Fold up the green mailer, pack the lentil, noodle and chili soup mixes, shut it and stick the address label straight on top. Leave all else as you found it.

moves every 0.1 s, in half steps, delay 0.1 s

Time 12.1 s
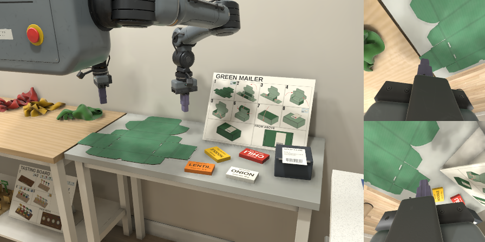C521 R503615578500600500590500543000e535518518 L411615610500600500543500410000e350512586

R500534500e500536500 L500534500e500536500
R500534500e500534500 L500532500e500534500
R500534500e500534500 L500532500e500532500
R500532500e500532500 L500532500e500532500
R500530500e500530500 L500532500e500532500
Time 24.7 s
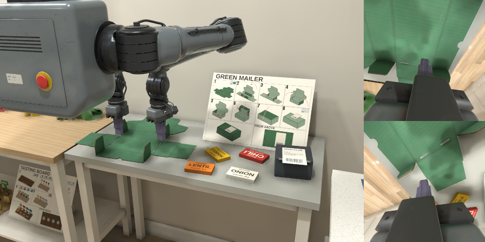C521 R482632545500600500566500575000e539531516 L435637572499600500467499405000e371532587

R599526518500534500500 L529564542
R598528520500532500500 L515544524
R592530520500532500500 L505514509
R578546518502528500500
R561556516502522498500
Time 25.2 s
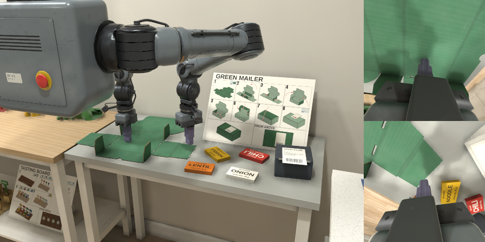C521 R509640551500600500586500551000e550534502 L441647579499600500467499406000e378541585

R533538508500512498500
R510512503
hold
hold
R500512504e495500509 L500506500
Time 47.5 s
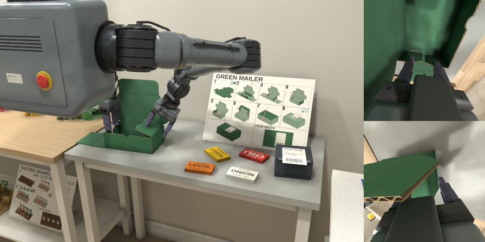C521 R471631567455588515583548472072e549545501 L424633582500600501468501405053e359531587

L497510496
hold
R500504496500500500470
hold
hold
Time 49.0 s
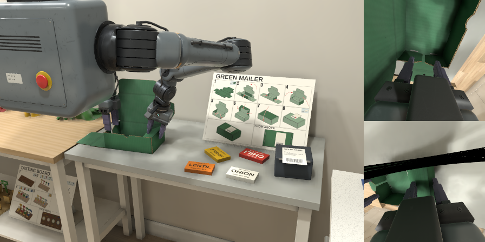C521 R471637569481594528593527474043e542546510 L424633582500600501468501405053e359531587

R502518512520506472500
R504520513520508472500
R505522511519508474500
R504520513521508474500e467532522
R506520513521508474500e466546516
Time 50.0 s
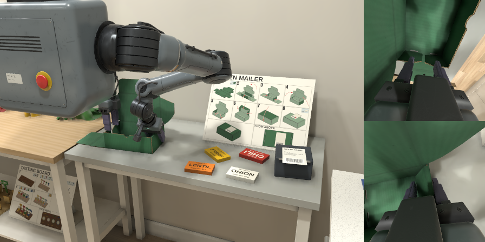C521 R473644575518582555595500468043e529557519 L424633582500600501468501405053e359531587

R515502494499504496490e503516490
R519502492499504496460e505514489
R517500492499504496462e503516488
R515504492
hold
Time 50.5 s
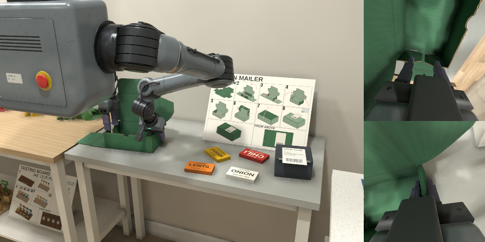C521 R476643574520582554594499467014e531559516 L424632582500600501468501405053e359530587

hold
hold
R504508502503504494497
R503512504509504493500e492522497
R503514506513506492500e493526495
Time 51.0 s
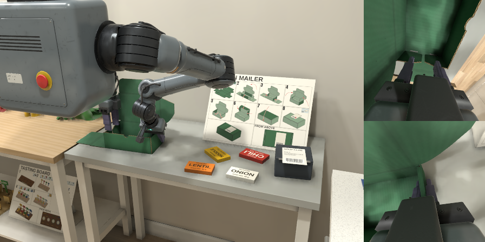C521 R476644574520581556595499468013e532560516 L425633582500600501468501405053e359531587

R503518504515506490508e492522497
R503520504e492518501
R502518502509504495508
hold
hold
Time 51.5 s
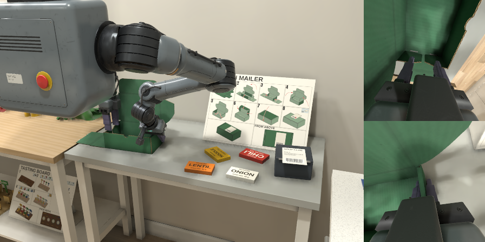C521 R477644575522578559594498467014e532562514 L425633582500600501468501405053e359531587

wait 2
R500514500506502499500 L473492505500490500460
R498508498506498503500e511490493 L452476512500478500460
R496508498 L441480517500470500460
L439498517500466500500e441492491
R498508498504498499500 L435510518500464500460
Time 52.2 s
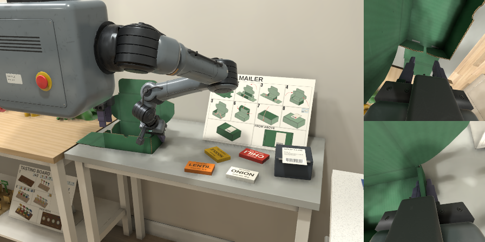C521 R477644575520578559595500467014e534562512 L416629584500600501482501402041e350529586

L435516522500462500500
L432524526500462500500
L432528532500462500500
L431530534500462502500
L433534534500464502500
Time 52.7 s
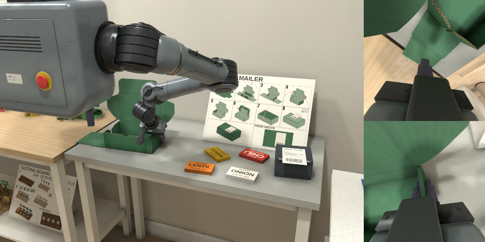C521 R477644575520578559595500467014e534562512 L398634591500600501519501402000e333532582

L444548529500468500500e469514486
L455560523500474500500
L474540513500486500500
hold
L500500500
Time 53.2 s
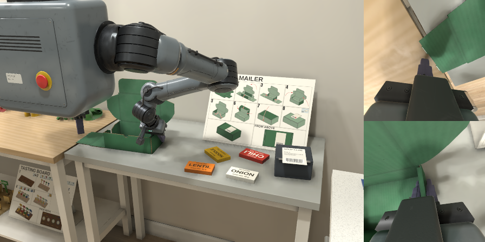C521 R477644575520578559595500467014e534562512 L384646599500600500544500410000e326536579

hold
L500504498500498500500
L504514497
L511524495500498498500
L515518494
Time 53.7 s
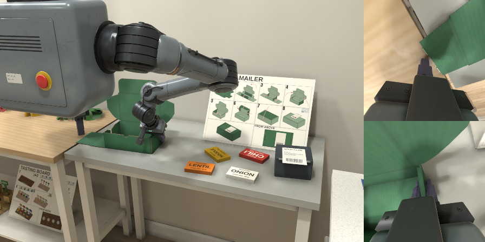C521 R477644575520578559595500468014e534562512 L385648599500600500545500411000e326537579

L515506492
L513500494500500500500
L513496494
L515476494
L519454492
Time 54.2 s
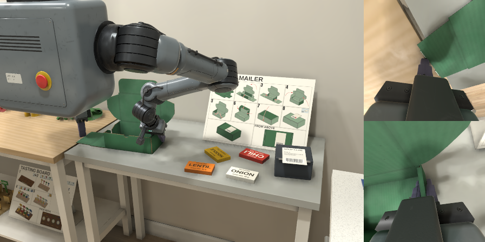C521 R477644574520578559595500468014e534562512 L386647598499600501546501411000e328538580

L527446491
L534450488
L534462486
L526478489
L488508502e487498494
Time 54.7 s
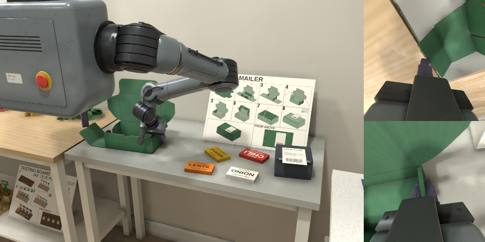C521 R477644574520578559595500468014e534562512 L392636596499600501545501411000e329533581

L452538514e469506486
L456562513
L481570504
R496508498 L505546495
L515514492
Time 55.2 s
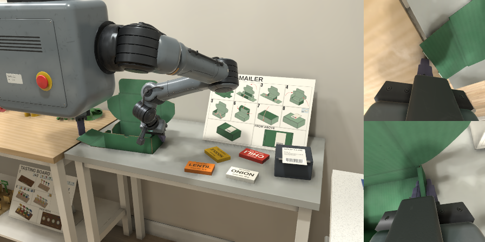C521 R477644574520578560595500468014e534562512 L385649598500600500545500411000e327538579

L513498496
L509494495498498498500
L511476491497486494500
L518456488496472487500
L522452487494466485500
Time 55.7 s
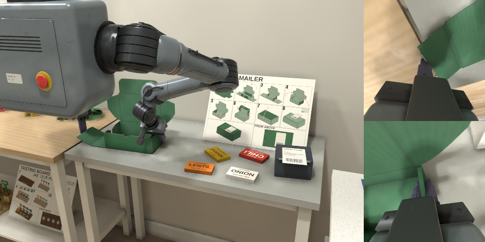C521 R477644574520578560595500468014e534562512 L388646597503600499552498415000e327538579

L524456487492466485500
L528458485490468485500
L532460484490468485500e483486492
L536464482490468487500
L539468481488468486500
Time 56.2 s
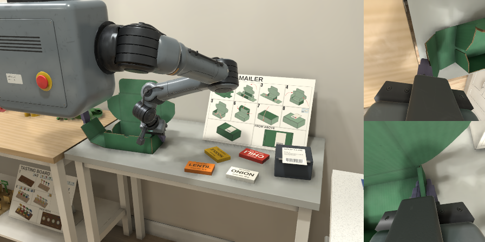C521 R477644574520578560595500468014e534562512 L396634593518598494575482436000e320535576

L541470481487468488500
L543472481487468490500
L547474480485468490500
L545478481487468492500
L528488487493480495500
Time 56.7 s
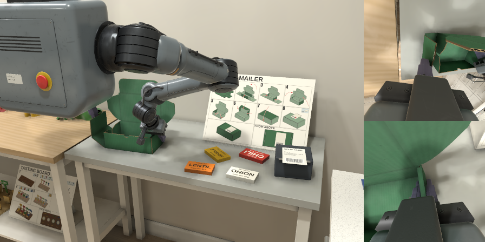C521 R477644574520578560595500468014e534562512 L408625588530595490588468466000e319535576

L509496495
hold
hold
L500504498498500498540
L502508496498500498540
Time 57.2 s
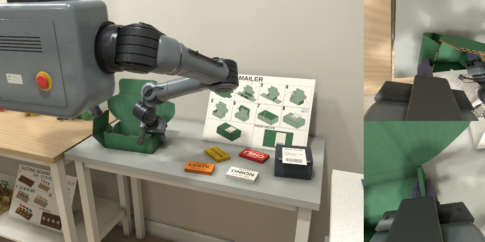C521 R477644574520578560595500468014e534562512 L410624587533594490589466471000e320535576

L504510497500500498540
L504510497500500498540
L504508497499500496540
L506508497499500496540
L521510491496500487536
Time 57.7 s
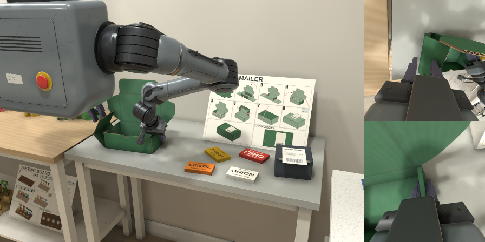C521 R477644574520578560595500468014e534562512 L412626587536593489588463472044e320537576

L542512485493500477500
L549514482493500479500e506518501
L549516482496500485500
L546522484500500498500
L538526485503500510500
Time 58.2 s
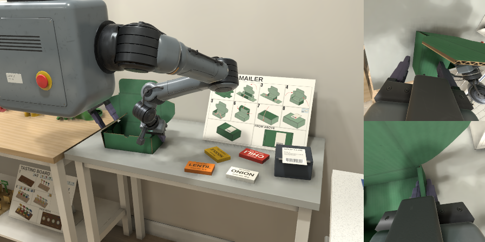C521 R477644574520578560595500468014e534561512 L424629583549586485582448474073e321541576

L521516491
L507506495501500504500
hold
L498502498
L498502498500500500471
hold
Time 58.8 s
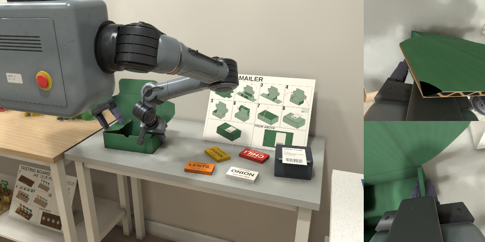C521 R477644575520578560595500468014e534562512 L428632582545588486584453473072e328543579

hold
hold
hold
hold
L498504500502500502500
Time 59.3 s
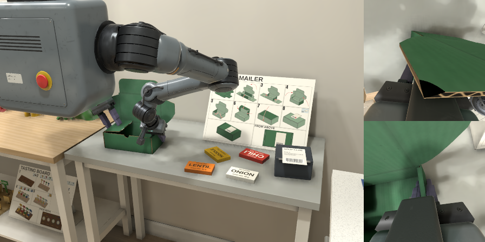C521 R477644574520578560595500468014e534562512 L428632582545588486584453473044e328543579

L500510502511500507500
L501520506524500515500
L505522509530498518500
L505520511530496516500e540500515
L504520513533496514500e540500515
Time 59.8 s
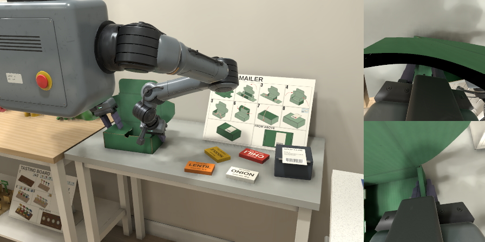C521 R477644574520578560595500468014e534561512 L429636583535593502588467467044e333544581

L504518513533496512500e543502513
L504518513531494510500
L504520513533492510500
L504520513533492508500
L504520513533492506500
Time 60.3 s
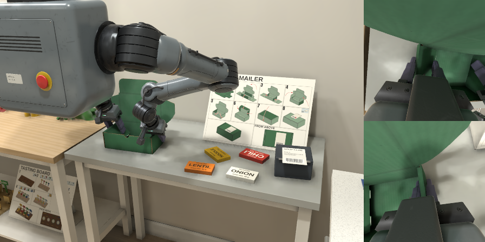C521 R477644575520578560595500468014e534562512 L430641588524590536593489465044e348546585

L504522515532492506500e547536498
L504520515530492506500e539548491
L503514508518494504500e523538493
L502508500506498501500
hold
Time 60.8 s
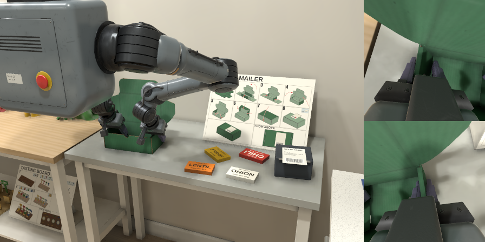C521 R477644574520578560595500468014e534562512 L431644590518582555595500469044e356555583

hold
L494502501500498502490
L488502502501496504490e494514497
L481502506501496504490e487520492
L479502505501496504500e487518492
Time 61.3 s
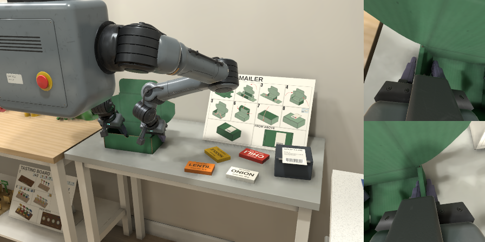C521 R477644574520578560595500468014e534562512 L430644591516582556595502470037e356556583

L485502504501498504490
L492502503500500502465
hold
hold
hold
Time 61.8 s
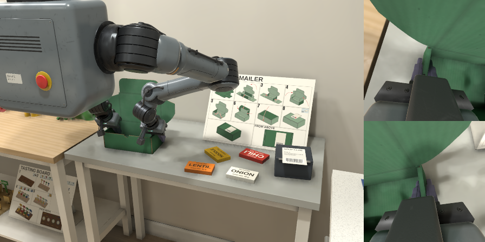C521 R477644575520578560595500468014e534561512 L427644592517581556595501470013e351557582

hold
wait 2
L504510500506496503508
L504514500512496501500e513528492
L504516502516494498500e509532489
L504520502518494498508e509528493
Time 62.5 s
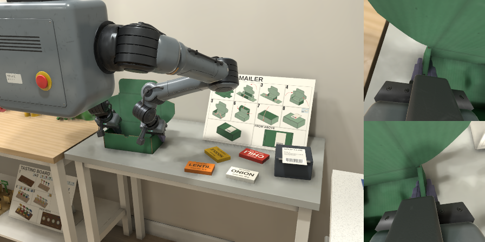C521 R477644575520578560595500468014e534561512 L427644592517579559595502470015e350559581

L504520499514496498508e509520493
Le513516496
hold
hold
hold
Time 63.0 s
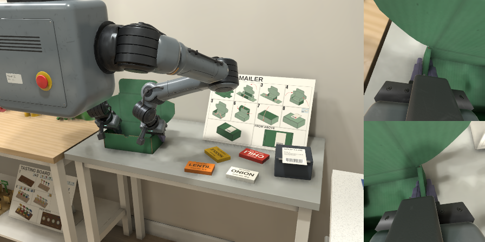C521 R477644575520578560595500468014e535561512 L427644593518577562595502470015e349560581

hold
R496506498504500499540 L502516496506498499538
R498506498504500499540e500506496 L503514494e502508496
R498504500504500500540e503508490 L503510494506498499500e500510498
R500502500504500499540e503506492 L503506492504500497500
R502502500504500499540 L503502492502502496500
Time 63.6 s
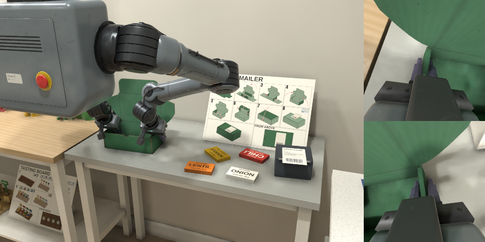C521 R477644575520578560595501468028e535563511 L427644592518577561595501470019e348560580

R500498500500500500531 L503498490500502498500
R497484496487498504500 L501486488490502503500
R493468491473498509500e489506509 L499470488477500507500
R497458490467498510500e486478529 L495460491470500510500
R499452490465496510500e491448539 L495456491468504512500
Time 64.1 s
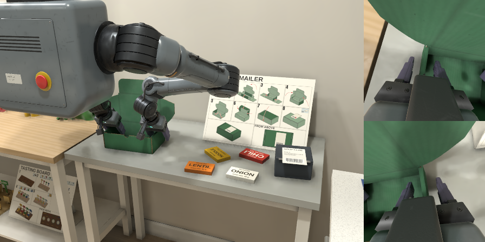C521 R476640573516584552595501470067e534565510 L427641590518583552595500469053e348559581

R500450482463492507500e497428538 L494454487470508514500e514448520
R501450478465486506500e502416532 L490454485470510514500e516434518
R505456472469480504500e507418521 L485454488470516512500e496432514
R512464467471474503500e513424508 L479454491473520509500e479438507
R521480460480468500500e521434493 L468460500476522499500e446440497
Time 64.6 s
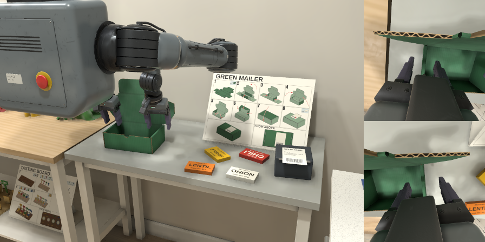C521 R477627568507597525598498480074e535546518 L425628587510596526592501460053e349546585

R527494457488464499500e531438480 L460470511479526489500e417456484
R530502455492464499500e532454472 L456476517484526484500e403478472
R534504456494464499500e531478464 L455480519486526480500
R534506454494462497500e533494460 L455482523486526480500
R534506456494462497500e531496460 L457482525487524478500
